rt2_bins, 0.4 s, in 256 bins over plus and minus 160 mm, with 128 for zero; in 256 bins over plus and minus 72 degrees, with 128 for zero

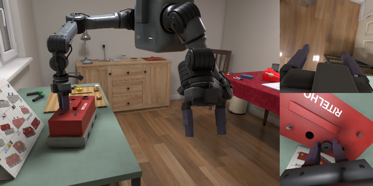R 514 -7 144, 0 0 -100, -22 97 0, 35. L 221 595 227, 16 41 -90, 98 -19 9, 94. Base. Camera 634 980 511, -45 -84 -31, -88 47 1

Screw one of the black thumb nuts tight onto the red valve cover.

0 128 128 128 128 128 207 160 128 128 128 128 128 128 0 128 128 128
